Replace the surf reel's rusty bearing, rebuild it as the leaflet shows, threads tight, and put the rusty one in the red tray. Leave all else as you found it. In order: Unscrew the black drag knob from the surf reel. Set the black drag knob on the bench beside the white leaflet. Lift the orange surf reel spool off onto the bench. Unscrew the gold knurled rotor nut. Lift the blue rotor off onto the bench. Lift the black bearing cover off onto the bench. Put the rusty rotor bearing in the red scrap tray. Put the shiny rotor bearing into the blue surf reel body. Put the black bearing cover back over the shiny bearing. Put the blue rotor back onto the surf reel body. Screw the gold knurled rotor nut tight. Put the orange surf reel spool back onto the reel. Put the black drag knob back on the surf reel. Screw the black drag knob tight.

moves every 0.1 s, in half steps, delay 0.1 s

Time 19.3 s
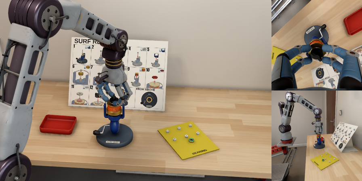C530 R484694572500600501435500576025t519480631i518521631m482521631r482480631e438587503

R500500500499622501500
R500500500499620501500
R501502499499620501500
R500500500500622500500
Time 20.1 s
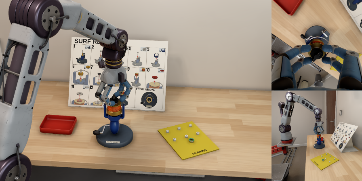C530 R484694572500600500588500547025t519480631i518521631m482521631r482480631e438587503

R500500500500622500500
R500500500499620501500
R500500500499620501500
R500500500499620499500
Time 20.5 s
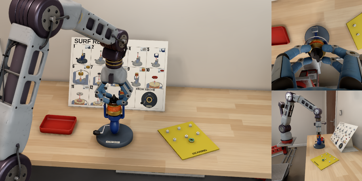C530 R484694572499600500592500461025t519480631i518521631m482521631r482480631e439587503

R500498500499620499500
R500500500499622501500
R500500500499622501500t500502500i500498500m500497500r500503500
R500500500500620500500t500505500i500495500m500495500r500505500
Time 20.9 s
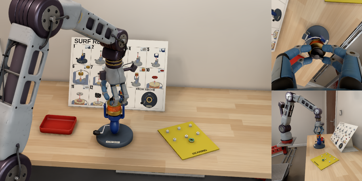C530 R484694572500600500537500407025t519480631i518521631m482521631r482480631e438587503

R500500500500606500500i500495500m500495500r500505500
R500500500500562500500t500504500i500495500m500495500r500505500
Rt500503500i500495500m500495500r500505500
R500500500500502500500t500503500i500495500m500495500r500499500
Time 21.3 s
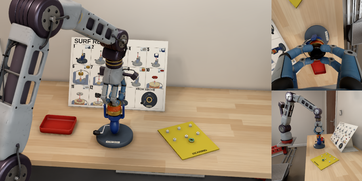C530 R484694572500600500468500405016t519484631i518516631m482516631r482485631e438587503

Rt500503500i500500499m500500499r500499500
R500500500500486500500t500499499i500498499m500498499r500502499
R500500500500442500500t499501498i500495497m500495497r500507497
R500500500500400500500t499502497i500492496m500492496r500509496
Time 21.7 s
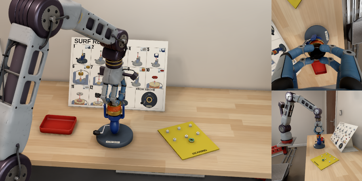C530 R484694572500600500475500403013t519486631i518515631m482514631r482485631e438587503

R500500500500382500500t500503498
R500500500501378499500t500504498
R500500500501378499500i500493497m500493496r500508496
R500498500500380500500t500504498m500493496r500508496
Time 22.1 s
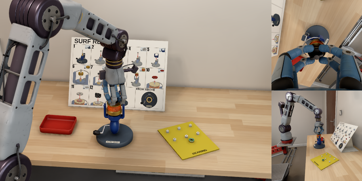C530 R484694572500600500558500418011t518486630i518513630m482512630r482487630e438587503

R500498500500380500500
R500498500503380500500t500504498i500492496m500492496r500509496
R500498500503380500500
R500498500500378500500t500505498
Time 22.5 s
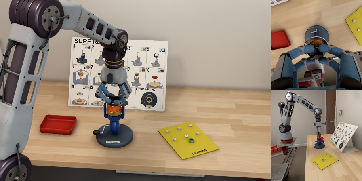C530 R484694572500600501600500493009t519487630i518512630m482511630r482488630e438587503

R500498500500378500500m500492497
R500498500501380499500
R500498500501380499500
R500498500500380500500
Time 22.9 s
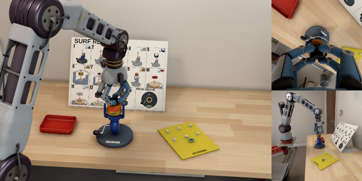C530 R484694572500600500568500573008t519488630i518512630m482511630r482488630e438587503

R500498500500378500500
R500498500501378499500
R500498500501380499500
R500498500500380500500
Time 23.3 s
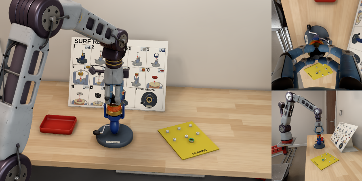C530 R484694572500600500497500600008t519488630i518512630m482511630r482488630e438587503

R500498500500380500500
R500498500501380501500
R500498500501378501500
R500498500501378499500
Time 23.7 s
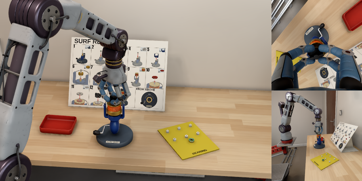C530 R484694572500600500421500561008t519488630i518512630m482511630r482488630e438587503

R500498500501380499500
R500498500500380500500
R500498500500380500500
R500498500501392499500t500502498i500494497m500495497r500506497
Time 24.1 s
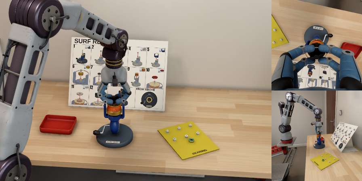C530 R484694572500600500406500466008t519488630i518512630m482511631r482488630e438587504

R500498500501434499500t500501500i500499500m500499500r500501500
R500498500500476500500t500499500i500501500m500501500r500499500
hold
R500500500500500500500t500499499i500501499m500501499r500500499
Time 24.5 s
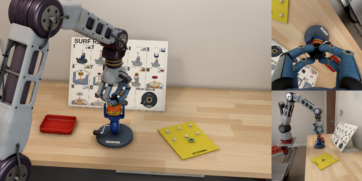C530 R484693572500600500427500431010t519487631i518514631m482512631r482487631e438587503

Rt500499499r500499499
Rt500496500i500503500m500504500r500496500
Rt500491501i500507500m500509500r500492500
Rt500491501i500508500m500510500r500492500
Rt500496500i500505500m500506500r500495500
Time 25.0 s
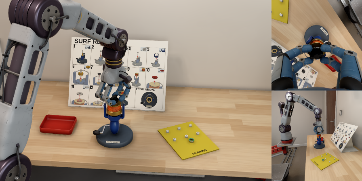C530 R484693572500600500427500431022t519480631i518519631m482518631r482481631e438587503

Rt500500499i500501500m500501500r500499500
R500500500500530500500t500502500i500499500r500501500
R500500500500578500500
R500500500499610501500m500499500
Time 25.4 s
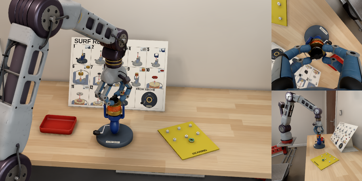C530 R484693572500600500412500453026t519479631i518521631m482521631r482479631e438587503

R500502500499620501500
R501502499500622500500
R500500500500622500500
R500498500499622501500
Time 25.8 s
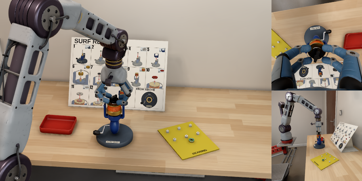C530 R484694572500600500408500539025t519479631i518521631m482521631r482479631e438587503

R500500500499620501500
R500500500499620501500
R500500500500622500500
R500500500500622500500
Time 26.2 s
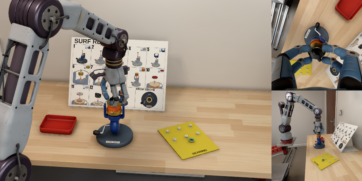C530 R484694572500600500473500596025t519479631i518521631m482521631r482479631e438587503

R500500500499620501500
R500500500499620501500
R500500500499620501500
R500500500500622500500
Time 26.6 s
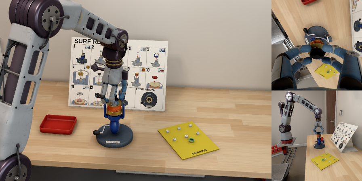C530 R484694572500600500548500588025t519479631i518521631m482521631r482479631e438587503

R500500500500622500500
R500500500499620501500
R500500500499620501500
R500500500497622500500
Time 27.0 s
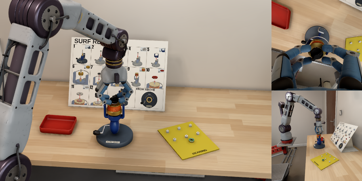C530 R484694572499600500600500506025t519479631i518521631m482521631r482479631e438587503

R500500500499622499500
R500502500500620500500
R500500500500620500500
R500500500499620501500
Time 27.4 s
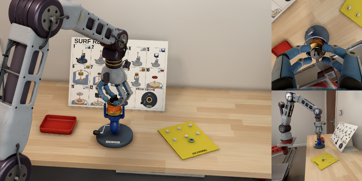C530 R484694572500600500567500426025t519479631i518521631m482521631r482479631e438587503

R500500500499622501500
R500500500500622500500t500503500i500496500m500496500r500504500
R500500500500620500500t500504500i500495500m500495500r500505500
R500500500499590501500t500504500i500495500m500495500r500505500
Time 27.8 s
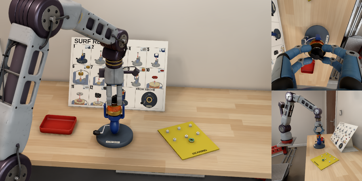C530 R484694572500600501485501401020t519482631i518518631m482518631r482482631e438587503

R500500500499542501500t500504500i500495500m500495500r500505500
Ri500495500m500495500r500505500
Rt500503500i500501500m500495500r500499500
Rt500504500i500501500m500500499r500499500
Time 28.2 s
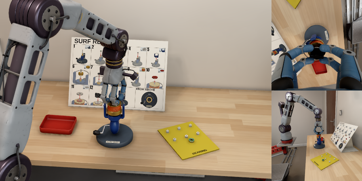C530 R484694572499600500467500406013t519485631i518515631m482514631r482485631e438587503

R500500500500468500500t500500499i500497499m500498499r500503499
R500500500501422499500t500501498i500492497m500495497r500508497
R500500500501390499500t500503496i500489495m500491495r500511495
R500500500501380499500
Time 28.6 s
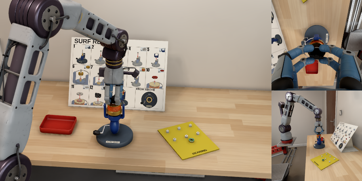C530 R484694572500600500514500401010t519487630i518513630m482512630r482487630e438587503

R500498500501380499500t500504498i500492496m500491496
R500498500501380499500
R500498500500378500500
R500498500500378500500t499504498r500509496
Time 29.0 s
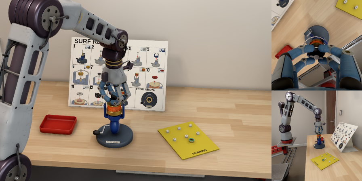C530 R484694572500600500586500449009t519487630i518512630m482511630r482488630e438587503

R499498501500380500500i500492496
R499498501501380499500
R500498500503380500500
R500498500501380501500
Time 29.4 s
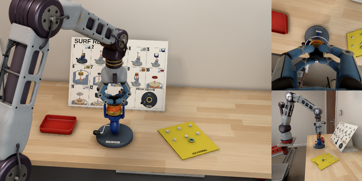C530 R484694572500600500594500535009t518487630i518512630m482511630r482488630e438587503

R500498500500378500500
R500498500501378499500
R500498500501380499500
R499498499501380499500
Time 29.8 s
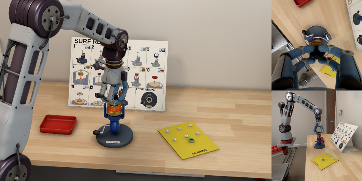C530 R484694572500600500532500595009t518487630i518512630m482511630r482488630e438587503

R499498499500380500500
R500498500500380500500
R500498500500378500500
R500498500501378501500
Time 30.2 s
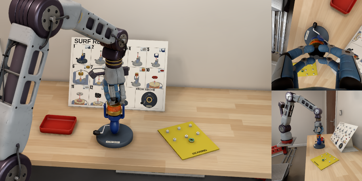C530 R484694572500600500446500584009t518487630i518512630m482511630r482488630e438587503

R500498500501380501500
R500498500501380499500
R501498499501378499500
R500498500501378499500
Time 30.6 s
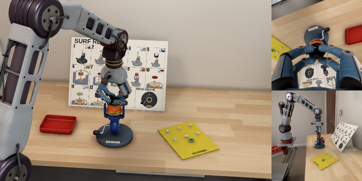C530 R484694572500600500401500511009t518487630i518512630m482511630r482489630e438587503

R500498500501380499500
R500498500501380499500r500507496
R500498500500410500500t500502499i500496498m500496498r500504498
R500498500500454500500t500499500i500500501m500499500r500501500
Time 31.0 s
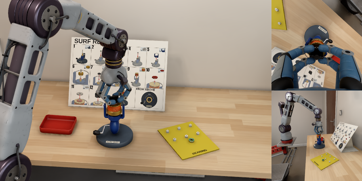C530 R484694572500600500423500436009t518487630i518512630m482511630r482488630e438587503

Ri500501500m500501500r500499500
R500500500500498500500
Rt500499499i500501499m500501499r500499499
Rt500498499i500501499m500501499r500499499
Rt500494500i500505500m500506500r500494500
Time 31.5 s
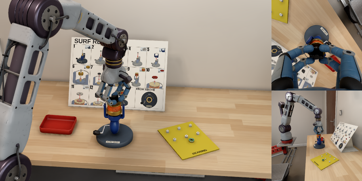C530 R484693572500600500427500431013t518485630i518514630m482513631r482486630e438587503

Rt500492500i500508500m500509500r500492500
Rt500493500i500508500m500510500r500491500
Rt500498500i500504500m500504500r500496500
R500500500500526500500t500501500i500500501r500499500
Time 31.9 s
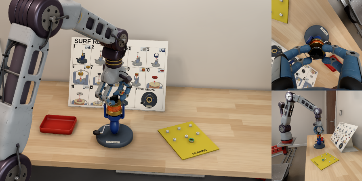C530 R484693572500600500427500431029t518477630i518522630m482522630r482478630e438587503

R500500500500570500500i500499500m500498500r500502500
R501500499499602501500t500502500
R501500499499614501500i500499500
R500500500499616501500
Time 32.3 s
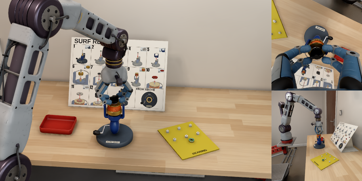C530 R484693572500600500402500479026t518479630i518521630m482521630r482479630e438587503

R500500500500614500500
R500500500500614500500
R500500500499614501500
R500500500499616501500
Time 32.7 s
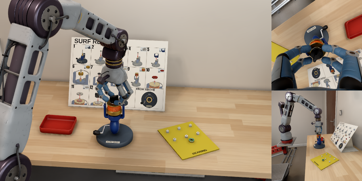C530 R484693572500600500426500568025t518480630i518520631m482520630r482480630e438587503

R500500500499616501500
R500500500499614501500
R500500500499614501500
R500500500500616500500
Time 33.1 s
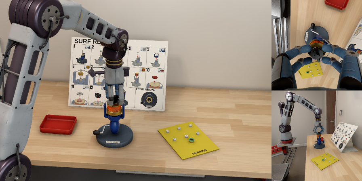C530 R484693572499600500491500600025t518480630i518520631m482520630r482480630e438587503

R500500500499616499500
R500500500499614501500
R500500500499614501500
R500500500500614500500t500502500i500496500m500497500r500503500
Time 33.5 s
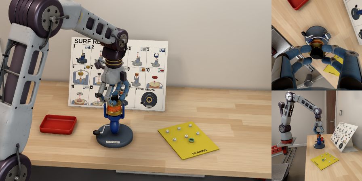C530 R484693572500600500577500564025t518480630i518520631m482520630r482480630e438587503

R500500500500616500500t500504500i500495500m500495500r500505500
R500500500500590500500i500495500
R500500500499544501500t500503500i500495500m500495500r500505500
Rt500503500i500495500m500495500r500505500
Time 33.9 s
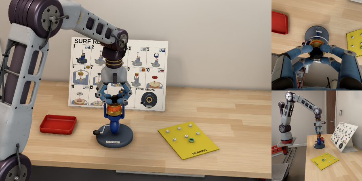C530 R484693572500600500600500508016t518484630i518515631m482515630r482485630e438587503

Rt500503500i500500499m500495500r500505500
Rt500499500i500499499m500499500r500501500
R500500500501474499500t500501499i500495498m500497498r500503498
R500500500501430499500t500503498i500491496m500494496r500506496
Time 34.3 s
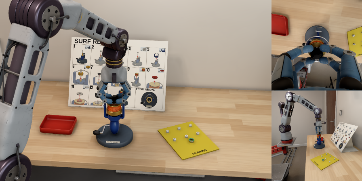C530 R484693572500600500600500510015t518484631i518515631m482513631r482486631e438587503

R500500500501398499500i500493497m500495497r500506497
R500500500500386500500m500495497r500506497
R500500500500386500500i500493497m500494497r500506497
R500500500501386499500t500503498i500492496m500493496r500507496
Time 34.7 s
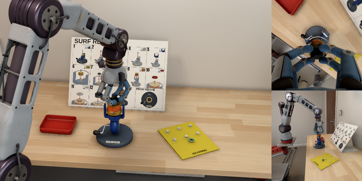C530 R484693572500600500559500581013t518485630i518513631m482513630r482487630e438587503

R500498500501386499500t500504498
R500498500500386500500
R500498500500386500500
R500498500501384499500
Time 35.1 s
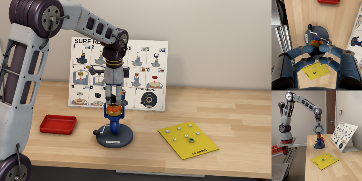C530 R484693572499600500479500598012t518485630i518513630m482512630r482487630e438587503

R500498500501384499500
R500498500501386499500
R500498500501386499500
R500498500501386499500
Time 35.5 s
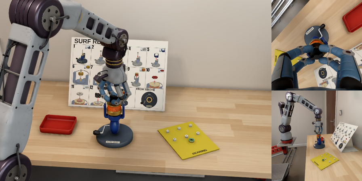C530 R484693572500600500419500558012t518485630i518513630m482512630r482487630e438587503

R500498500501386499500
R500500500501386499500
R500500500500386500500
R500500500500386500500
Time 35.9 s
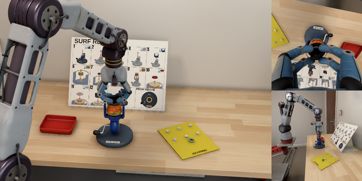C530 R484693572500600500405500468012t518485630i518513630m482512629r482487630e438587503

R500498500500410500500t500504497m500495498r500506497
R501492499500454500500
R500492500
hold
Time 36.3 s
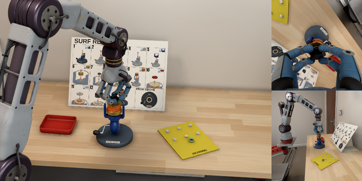C530 R484692572500600500427500432012t518485630i518513630m482512629r482487630e438587503

hold
hold
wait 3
R500484500
R498470504501502501500
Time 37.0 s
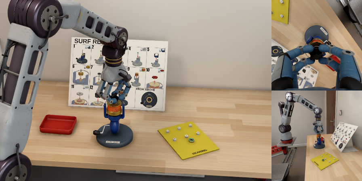C530 R484692572500600500426500432012t518485630i518513630m482512629r482487630e438587503

R486470529501510501500
R471486558500520500500
R459510577499532499500
R457530584500544500500
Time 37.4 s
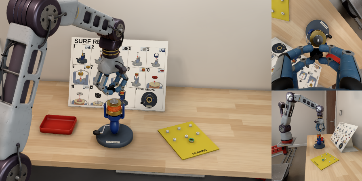C530 R479688583500600500417500444012t518485630i518513630m482512629r482487630e437588508

R457550584500556500500i500492496m500496499r500506498
R459560577500566500500
R464572570501570501500
R467578562501572501500
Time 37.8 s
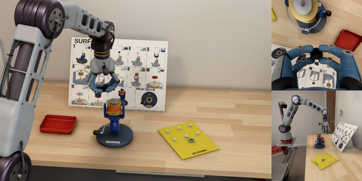C530 R472698598500600500402500480012t518485630i518512630m482512630r482487630e437594519

R473588551500566500500
R478596541500556500500
R486600529500544500500
R491598517501534499500
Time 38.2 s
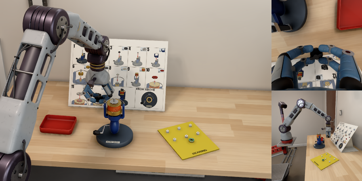C530 R466720609500600499404500528012t518485630i518512630m482512630r482487630e438608535

R497582508503520500500
R499560501501508501500
R500536500
R500522500
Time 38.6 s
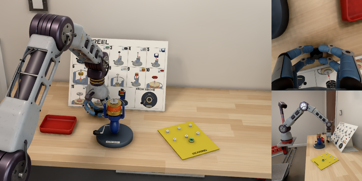C530 R465734610500600500407500537012t518485630i518512630m482512630r482487630e440614540

R500508500501500499500
R501502499
hold
R500500500
